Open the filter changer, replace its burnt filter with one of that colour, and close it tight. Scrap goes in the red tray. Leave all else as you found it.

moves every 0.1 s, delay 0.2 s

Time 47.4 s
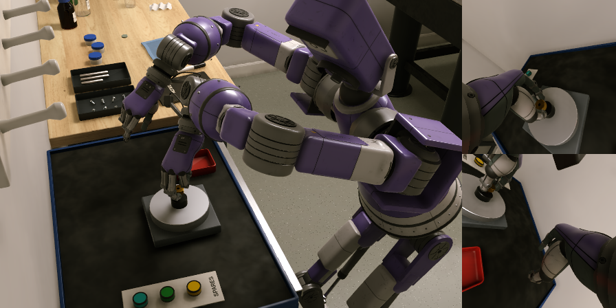C537 R443689521468594509449490415035t515512624i515581625m506544574r490540566e507656601 L472697476500600500539500592022t514473625i525436625m506436625r490458556e521637436

Lr500500501
L500501500500504500500t501501500m500499500r500501505
L500501500500514500500i499499500r500502506
L500500500500527500500m501499500r500502506
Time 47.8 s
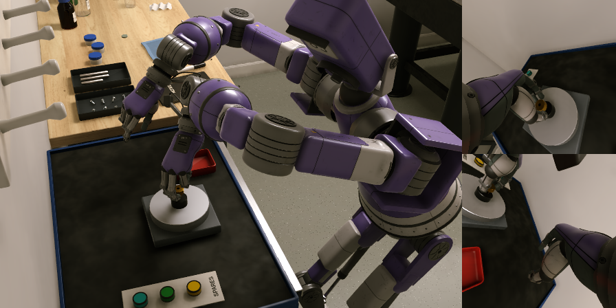C537 R443689521468594509449490415035t515512624i515581625m506544574r490540566e507656601 L472697476500600500541500591028t515476625i525433625m506432625r490458558e521637435

L500500500501541500500r500501505e515495466
L501500499501551500500r500500504
L501500499500556500500
L500500500500556500500e524512454
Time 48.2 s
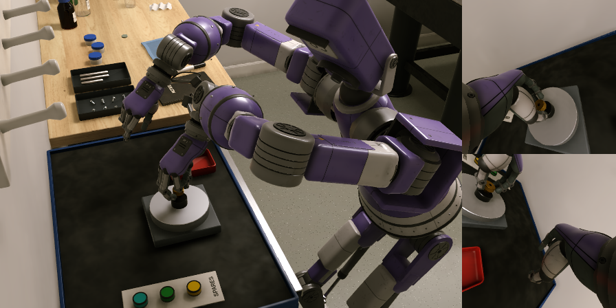C537 R443689521468594508449490415035t515512624i515581625m506544574r490540566e507656601 L472697476500600500583500555029t515475625i524432625m506431625r490460565e526636422

L500500500501557500500
L500500500501554500500e521517466
L499500499501551501500
L499499499501547501500
